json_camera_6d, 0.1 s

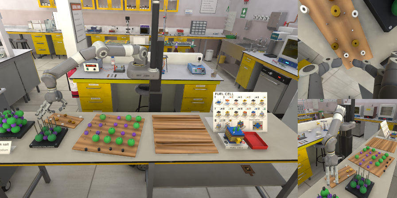R -699 96 1247, -7 89 46, -70 28 -65, 26, tips 0 -26 158, 30 124 158, 0 24 160, -30 123 158. Base. Camera 775, 3 -87 -49
{"arm": {"position": [-0.699, 0.096, 1.247], "rotation": [0.706, 0.365, -0.607, -0.705, 0.282, -0.651], "gripper": 0.026, "thumb": [0.000, -0.026, 0.158], "index": [0.030, 0.124, 0.158], "middle": [0.000, 0.024, 0.160], "ring": [-0.030, 0.123, 0.158]}, "base": [0.000, 0.000, 0.000]}

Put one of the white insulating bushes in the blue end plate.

{"arm": {"position": [-0.699, 0.099, 1.249], "rotation": [0.706, 0.365, -0.607, -0.705, 0.282, -0.651], "gripper": 0.026, "thumb": [0.000, -0.026, 0.157], "index": [0.030, 0.125, 0.157], "middle": [0.000, 0.024, 0.160], "ring": [-0.030, 0.125, 0.157]}, "base": [0.000, 0.000, 0.000]}
